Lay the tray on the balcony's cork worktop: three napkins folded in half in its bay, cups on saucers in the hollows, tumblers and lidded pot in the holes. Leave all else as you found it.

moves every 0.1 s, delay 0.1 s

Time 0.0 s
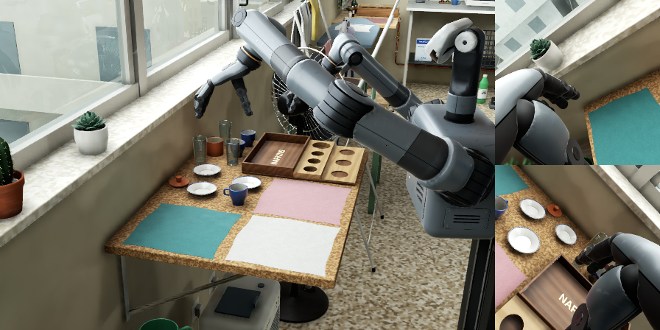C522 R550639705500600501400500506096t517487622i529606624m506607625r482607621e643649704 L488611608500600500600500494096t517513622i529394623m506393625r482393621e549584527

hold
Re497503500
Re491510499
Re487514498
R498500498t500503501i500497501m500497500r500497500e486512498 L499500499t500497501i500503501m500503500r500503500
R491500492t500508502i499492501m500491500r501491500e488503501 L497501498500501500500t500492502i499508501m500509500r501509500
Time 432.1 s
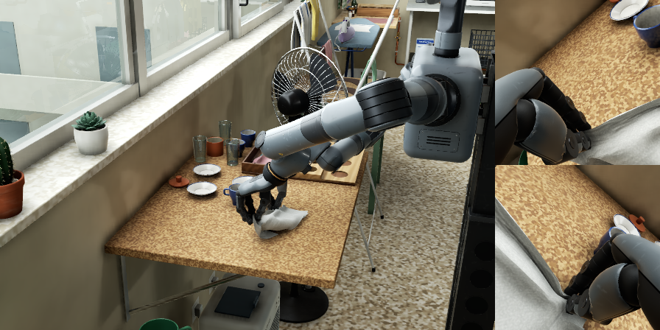C522 R520691637499600497403500523000t516539624i524553626m506552625r487548621e597659706 L507679598501600503595500468000t517463623i524449625m506448625r487453621e568582526

R502500500
R503501499
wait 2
R501500500
hold
R501501500
hold
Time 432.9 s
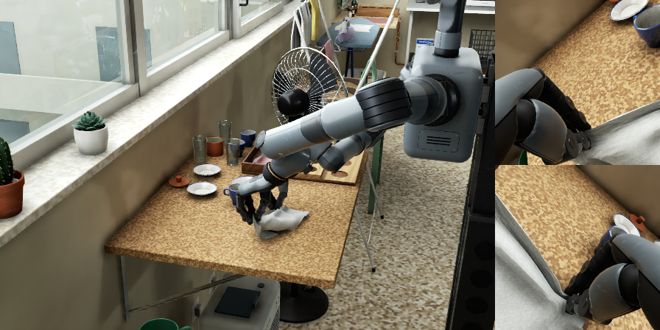C522 R521691637499600497403500523000t516539624i524553626m506552625r487548621e597659706 L507679598501600503595500468000t517463623i524449625m506448625r487453621e568582526

hold
hold
Rt502514495
Rt503524491i499485494m500493497
Rt505534483i498479490m500490495
Rt506535482i498478490
Rt506535482m500489494
R500500500
hold
R500501500
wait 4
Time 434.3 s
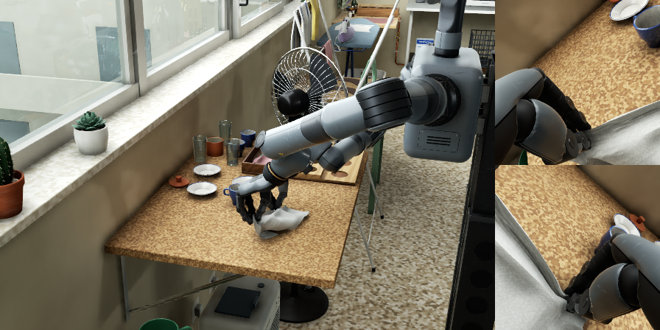C522 R521691637499600497403500523000t516541624i524552625m506552625r487548621e597659706 L507679598501600503595500468000t517463623i524449625m506448625r487453621e568582526

R501497500
R501493500
R500489500 L502499500
R500486500 L503497500500500501500
R501484500 L503496500
R501484500501500500500 L503496500
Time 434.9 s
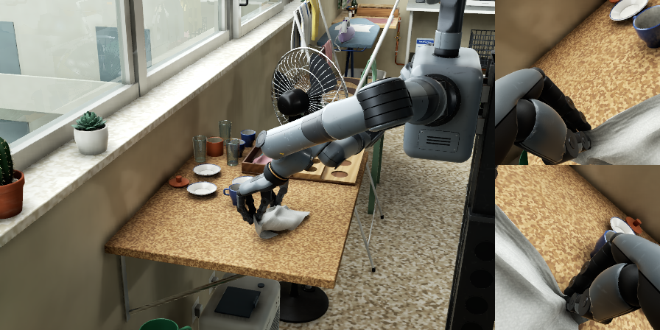C522 R521687637499600497403500523000t516541624i524552625m506552625r487548621e596658706 L508679598501600503595500468000t517463623i524449625m506448625r487453621e569581526

R501484499 L504496500
R501484499 L504495499
R501484500e491491505 L505493499
R501484500500499500500e486486510 L505491499
R502485500e486484511 L505490499
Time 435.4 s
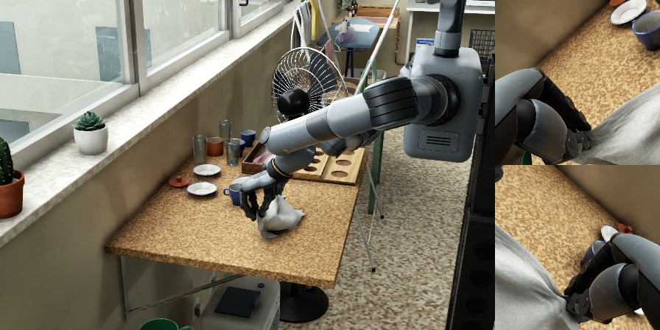C522 R522677637499600498403500523000t516541624i524552625m506552625r487548621e592654707 L510676598500600503595501468000t517463623i524449625m506448625r487453621e572580524

R502485500e487485509 L505490499
R502484500e490489505 L505489499
R502485499 L505489498
R502484499 L505488499
R503485499 L504488499
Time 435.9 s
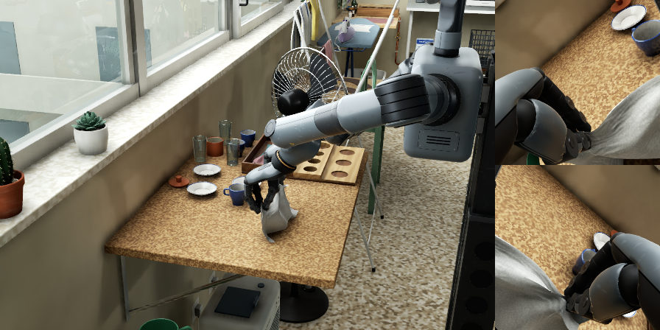C522 R523669637499600498403500522000t516541624i524552625m506552625r487548621e587649709 L513670597500600503595500468000t517463623i524449625m506448625r487453621e578578522

R504485499 L504487499
R504485500e492491504 L504485500
R504485500e489485508 L504484501
R504485501e492489505 L504484500
R504486500 L503485500
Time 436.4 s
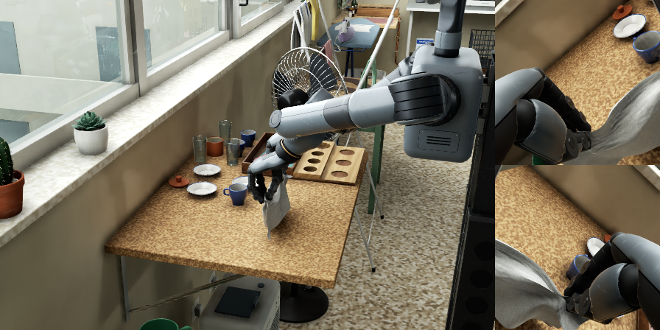C522 R525661636499600498403500522000t516541624i524552625m506552625r487548621e583645710 L515662597500600503595500468000t517463623i524449625m506448625r487453621e583577521

R504488500 L503487500
R503491499 L502490500
R502494500 L501493500
L501496501
R500499500
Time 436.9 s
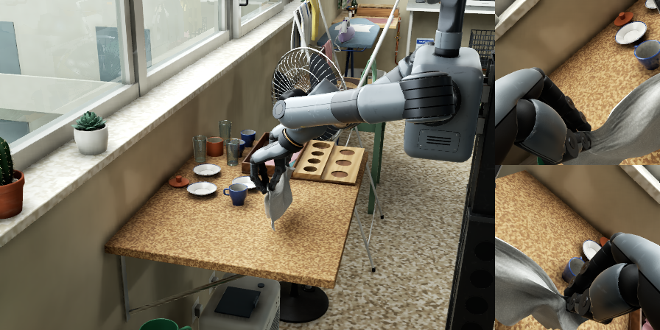C522 R526656636499600498403500522000t516541624i524552625m506552625r487548621e582644709 L516656597501600503595500468000t517463623i524449625m506448625r487453621e586576520

hold
hold
hold
hold
R505500499 L504500498
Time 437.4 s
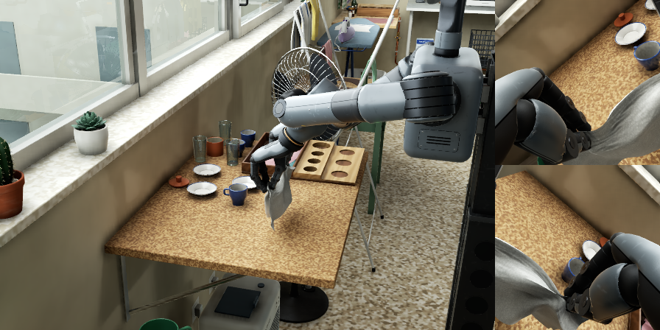C522 R526656636499600498403500522000t516541624i524552625m506552625r487548621e582644709 L516656597501600503595500468000t517463623i524449625m506448625r487453621e586576520

R510501498 L509501497
R515503496500499500500 L515503495
R518504495 L518504494
R518505496 L518506494
R517507496 L517507495
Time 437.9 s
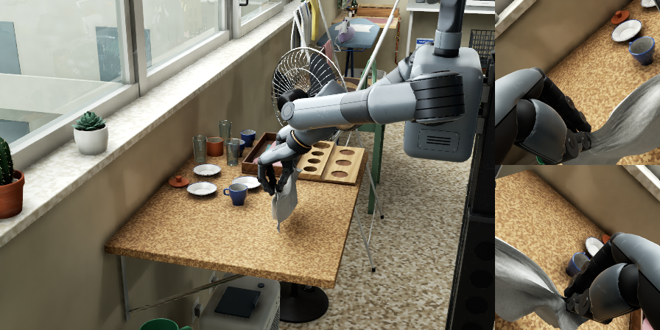C522 R533657635499600498402500521000t516541624i524552625m506552625r487548621e585647709 L522658595500600503595501468000t517463623i524449625m506448625r487453621e594575519

R516509496 L516509495
R515509496 L515510495
R515512496e505504503 L515512495499500499500
R514514496 L514514496
R510515497 L509515498
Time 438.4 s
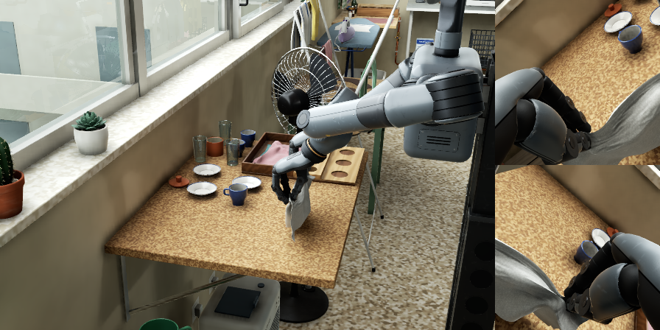C522 R542663632499600498402500521000t516541624i524552625m506552625r487548621e588650709 L531663592501600502595500468000t517463623i524449625m506448625r487453621e599575518

R504516499 L505516499
R496516502 L497516501
R490516503 L490515503
R486515504 L487515504
R485514505 L485514505
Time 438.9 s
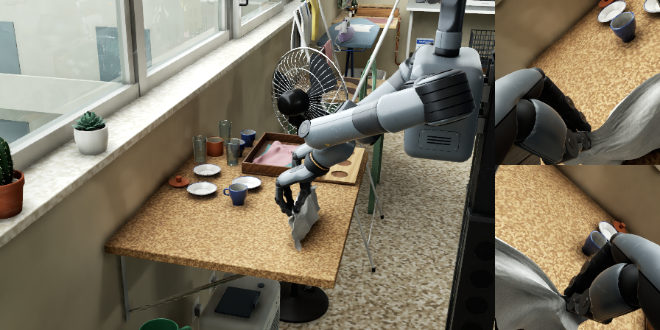C522 R541671633499600498402500521000t516541624i524552625m506552625r487548621e590651711 L530672593501600502595500468000t517463623i524449625m506448625r487453621e590576519

R485513505 L485513505
R486513504 L486513504
R486513504 L486512504
R486513505 L486512504
R485512505e498497505 L485511504
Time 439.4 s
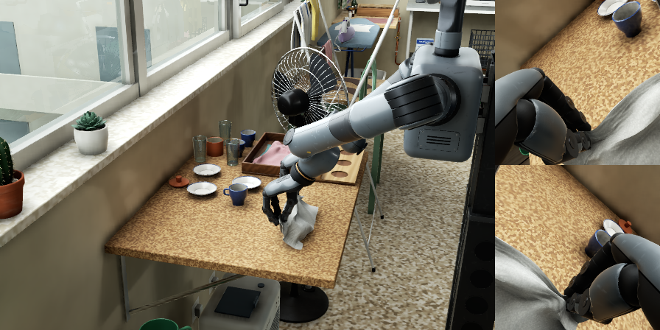C522 R533678635500600498402500521000t516541624i524552625m506552625r487548621e590651713 L522679595501600502595499468000t517463623i524449625m506448625r487453621e577580522

R485511504 L485511505
R485510504 L484510505e481503509
R484509505 L484510504
R484509505 L484509505
R484508505 L484509505
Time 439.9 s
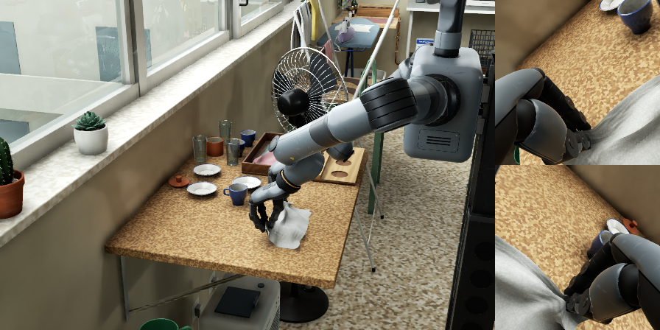C522 R524684637500600498402500521000t516541624i524552625m506552625r487548621e589650713 L514685597501600502595499468000t517463623i524449625m506448625r487453621e568582527

R485507504 L485506504
R487506504 L487505504
R491504503 L490504503
R494502502 L493502502
R497501501
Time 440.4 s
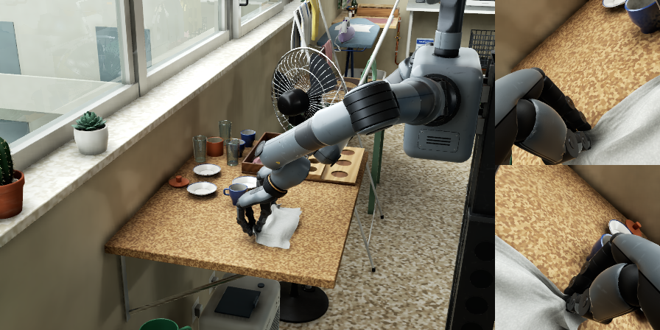C522 R517688639500600498402500521000t516541624i524552625m506552625r487548621e588649713 L507688599501600502595499468000t517463623i524449625m506448625r487453621e562584530

R499500500 L500500501
hold
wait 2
Lt504471487i499518492m500508496r500498500
Lt502487494i500504497m500498498r499489501
Lt500507500i501487500m500485501r498480500
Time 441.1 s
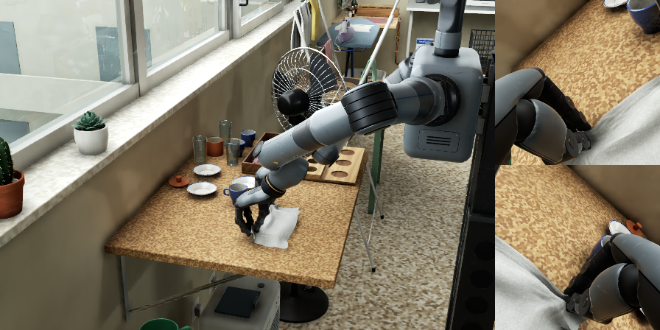C522 R516688639499600498402500521000t516541624i524552625m506552625r487548621e588649713 L506688599501600502595500468000t517463623i524449625m506448625r487452621e562584530

Lt500514501i502481500m500487500r499483500
Lt500518501i502481500m500484500r499491499
Lt500511501i501489500m500491500r499493500
L500500500t500504500m500495500
Li500500499
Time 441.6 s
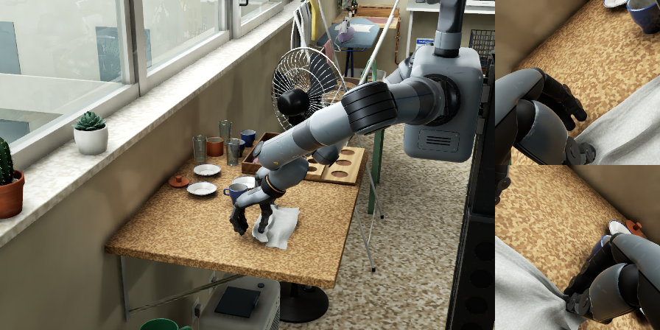C522 R516688639499600498402500521000t516541624i524552625m506552625r487548621e588649713 L506689599501600502595500468032t517478624i526429625m506429625r486432621e562584530

Li500501500
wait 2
L500499500
L500498500
L500498500
L500497500
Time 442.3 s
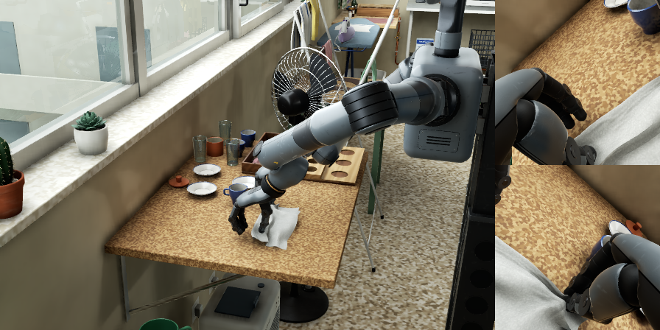C522 R516688639499600498402500521000t516541624i524552625m506552625r487548621e588649713 L506688599501600502595500468032t517478624i526430625m506429625r485429621e562584530

L500495499
L500492498
L500489497
L501485495
L501481490
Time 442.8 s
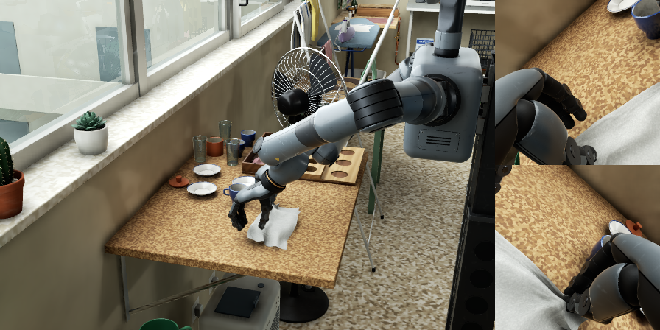C522 R516688639499600498402500521000t516541624i524552625m506552625r487548621e588649713 L506683598501600502595500468032t517478624i526430625m506429625r485429621e566582528

L502478485
L503478481
L504481480
L505485482
L504490485
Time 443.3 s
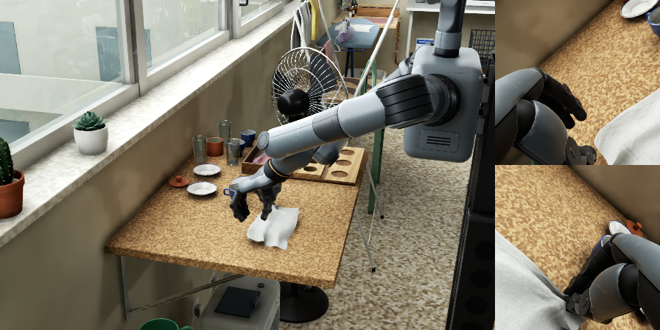C522 R517688639499600498402500521000t516541624i524552625m506552625r487548621e588649713 L508673589501600502595500468032t517478624i526430625m506429625r485429621e577579523

L503494490
L502496494
hold
hold
hold
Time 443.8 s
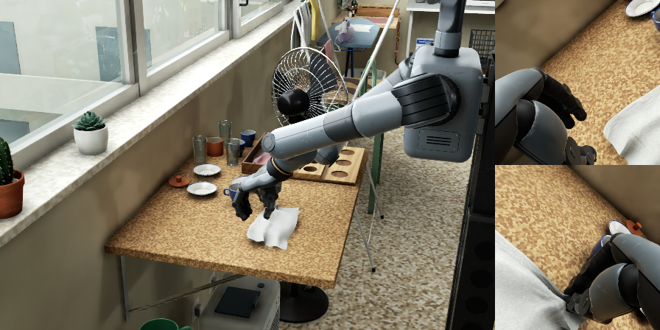C522 R516688639499600498402500521000t516541624i524552625m506552625r487548621e588649713 L509670586501600502595499468032t517478624i526430625m506429625r485429621e583578520

hold
R501494500
R503487499
R504479498e496494502 L500500500
R505474497e494493501
R505472496499500500500e494494499
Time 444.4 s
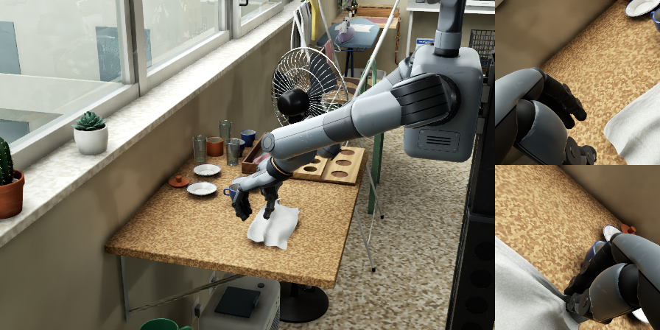C522 R518680639499600498402500521000t516541624i524552625m506552625r487548621e586647713 L509671586501600502595499468032t517478624i526430625m506429625r485429621e583578520

R505472496e494495498
R505472496e493494496
R505473495e492493494
R505472493
R504472492
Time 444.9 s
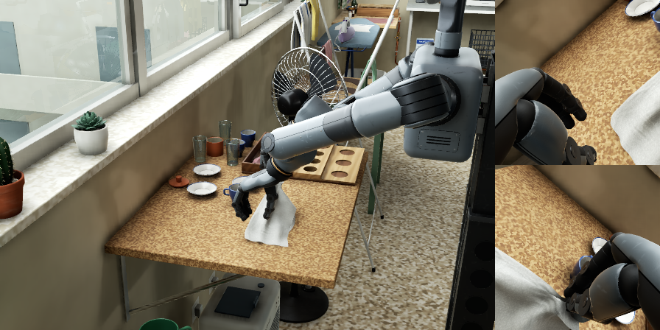C522 R521664636499600497402500521000t516541624i524552625m506552625r487548621e583644711 L509671586501600502595499468032t517478624i526430625m506429625r485429621e583578520

R504473491e488488492
R503473491e484480496
R503473491e483477497
R503472491e483474497
R504472491e485474497
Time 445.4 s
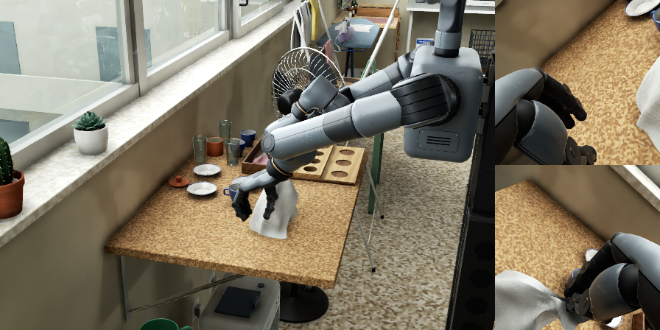C522 R523650631499600497402500521000t516541624i524552625m506552625r487548621e575633708 L509671586501600502595499468032t517478624i526430625m506429625r485429621e583578520

R503473492e485471498
R503473492e485466499
R503472493e486463499
R502474494e489466499
R502478494e492471499
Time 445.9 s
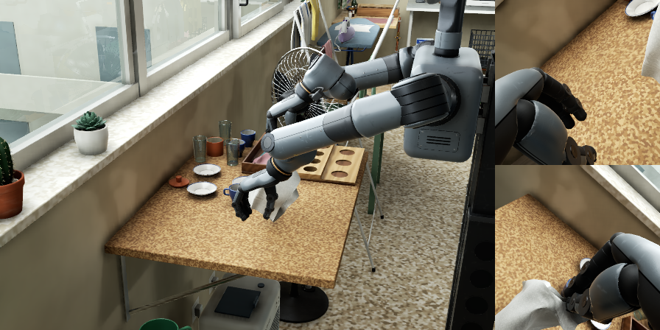C522 R524635626499600497402500521000t516541624i524552625m506552625r487548621e567616708 L509671586501600502595499468032t517478624i526430625m506429625r485429621e583578520

R501484496e495478500
R501489497e497485500
R501494499
hold
R500500500
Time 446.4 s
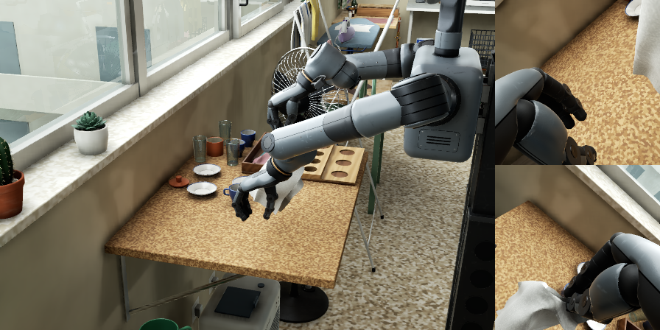C522 R525630625499600497402500521000t516541624i524552625m506552625r487548621e566609707 L509671586501600502595499468032t517478624i526430625m506429625r485429621e583578520

hold
hold
hold
hold
hold
